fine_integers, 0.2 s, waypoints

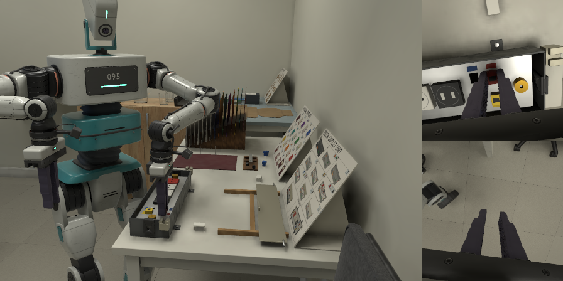R 375 -326 148, 0 0 -100, 67 -74 0, 23. L 454 -15 53, 0 0 -100, 67 -74 0, 17. Base. Camera 1358 -638 579, -71 65 -26, 67 74 1
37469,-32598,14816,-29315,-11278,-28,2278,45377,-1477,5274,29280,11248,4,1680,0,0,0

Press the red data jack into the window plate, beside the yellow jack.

37432,-32600,14797,-29320,-11278,-41,2278,45378,-1478,5578,29284,11246,17,2680,-5,7,4
